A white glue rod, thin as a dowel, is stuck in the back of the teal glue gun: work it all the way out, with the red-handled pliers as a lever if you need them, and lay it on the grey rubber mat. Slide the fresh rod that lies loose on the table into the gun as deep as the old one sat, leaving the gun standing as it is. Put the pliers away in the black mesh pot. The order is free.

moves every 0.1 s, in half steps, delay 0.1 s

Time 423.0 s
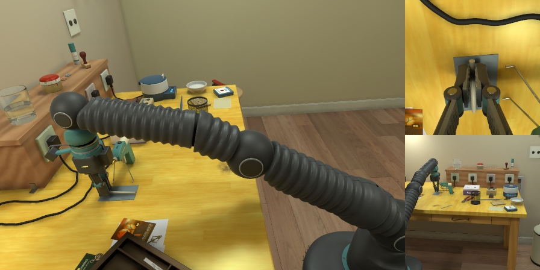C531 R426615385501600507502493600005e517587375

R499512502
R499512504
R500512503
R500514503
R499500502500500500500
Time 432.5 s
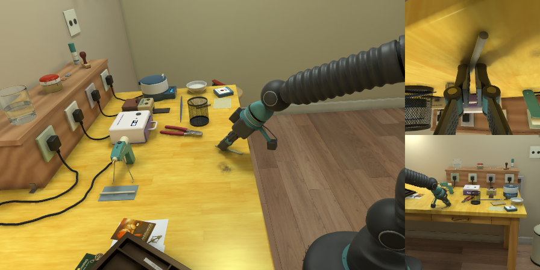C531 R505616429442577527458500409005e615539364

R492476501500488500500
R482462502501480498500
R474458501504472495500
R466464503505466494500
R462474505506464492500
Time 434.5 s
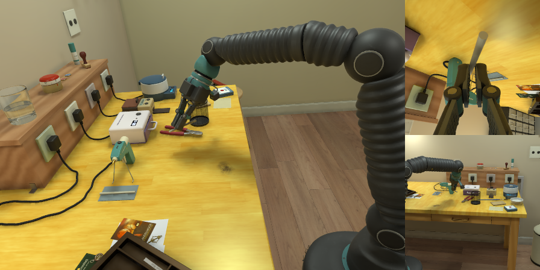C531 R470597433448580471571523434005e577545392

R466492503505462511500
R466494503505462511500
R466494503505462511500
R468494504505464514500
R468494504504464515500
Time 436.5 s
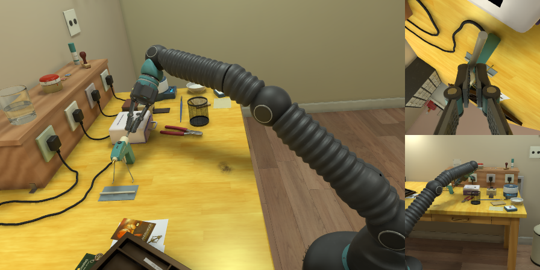C531 R436597431463569437581557515005e536580416

hold
R501500496
R501500491
R501498488500502500500
R503498490
R501498491
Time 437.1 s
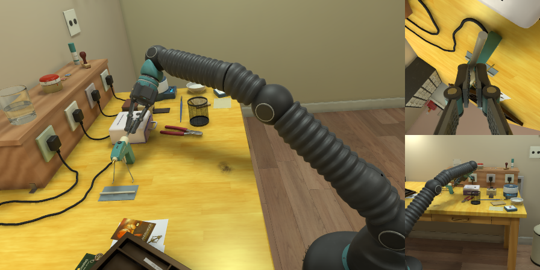C531 R436597429463569437581557515005e537577414

R500500493
R499500494
hold
R500502497
R500502497
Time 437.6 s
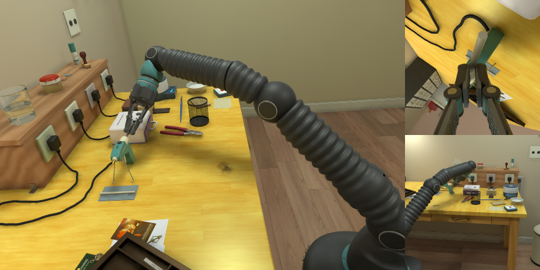C531 R436597428463569438581557515005e538576413

R500502497
R500502497
hold
R500500497
R500500500
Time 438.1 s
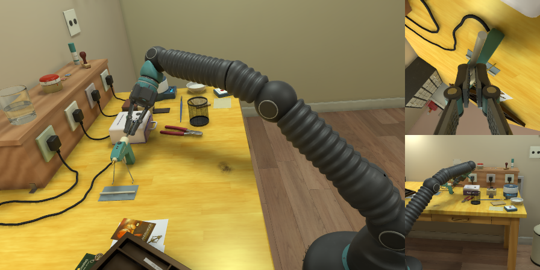C531 R436597427463569437581557514005e538575413

R500500503
R501500506
R501500506
R499500504
hold
hold
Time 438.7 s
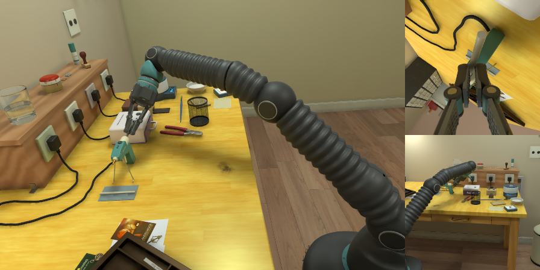C531 R436597428463568437581557514005e537576414

hold
R501498498506502499500
R501498498511502498500
R501496496516504499500
R501496496517504500500
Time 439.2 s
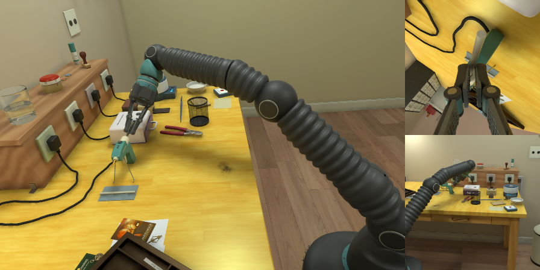C531 R436597428462572442581556517005e539574412

R502494494514504501500
R501496498513504499518
hold
hold
hold
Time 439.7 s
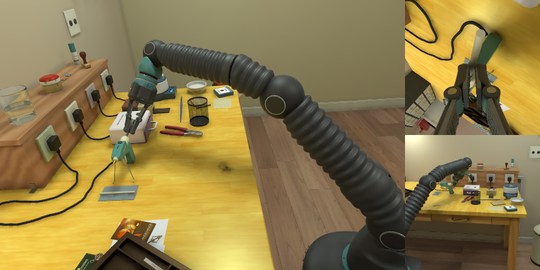C531 R436596427461577450582554519009e541570409

hold
hold
R501498498502500501526
R504496501504496501500
R507490500508490503540
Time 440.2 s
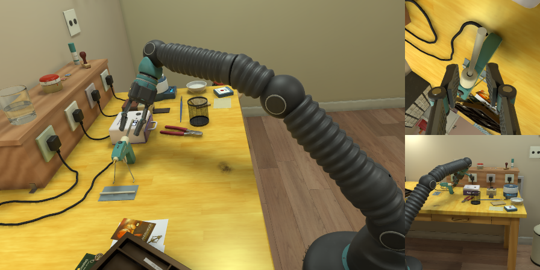C531 R437595427461578450581554521048e541570408

R509488501515484506540
R512484501523478506533
R509488501527474507500
R503494502526472509500
R499500504526472509500
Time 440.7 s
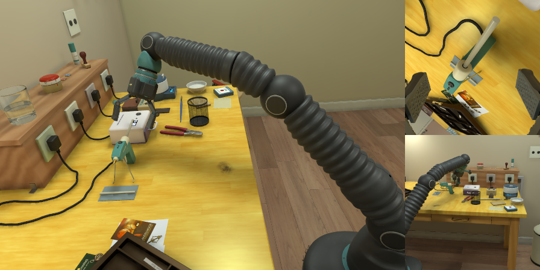C531 R439593428465584459571552547096e540570407

R498502506526472509500
R496504505527472507500
R496502505529472508500
R496504505527472510500
R499502504526472509500
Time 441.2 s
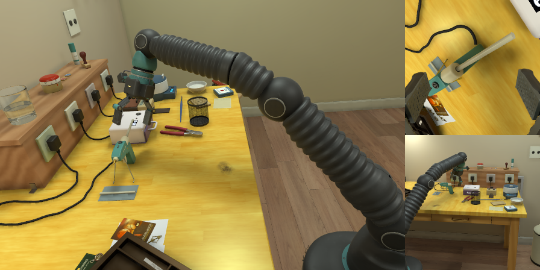C531 R438594429467590471552542574096e539569404

R496502505527472507500
R496502505529472508500
R496502505527472510500
R498502506526472509500
R496502505527472507500
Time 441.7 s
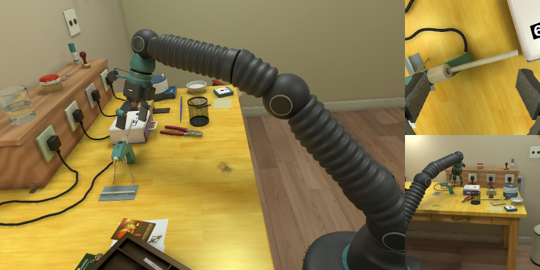C531 R437594430466593485527525593096e541566400

R496502505527472507500
R498502503526474509500
R496502505525476506500
R495504504520480497500
R493508503512486487500
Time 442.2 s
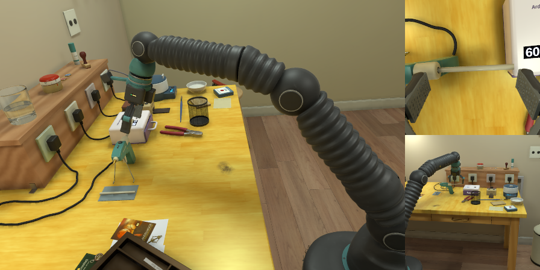C531 R436595432464593498504504600096e543563397

R492508501505492484500
R493508500501498486500
hold
hold
R502498501501500498500
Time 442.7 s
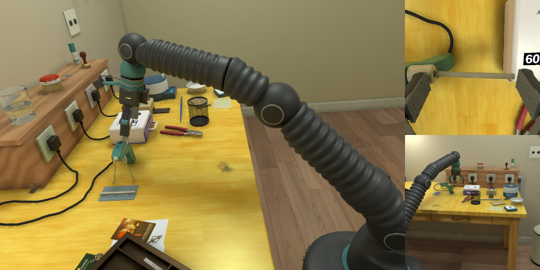C531 R435596432473596498501502600096e535571398

hold
hold
hold
R500504500497500500500
R501508498
R501508498497500500500
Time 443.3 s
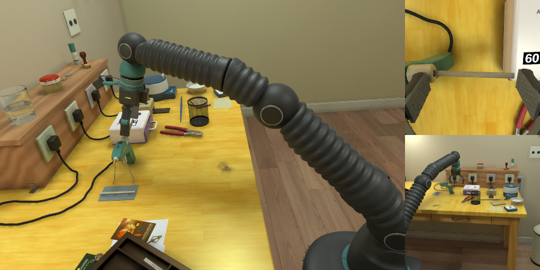C531 R435597432474597498501502600096e535571399

R500504497
R498508499
R497510498
R497514498
R497518500500500500496
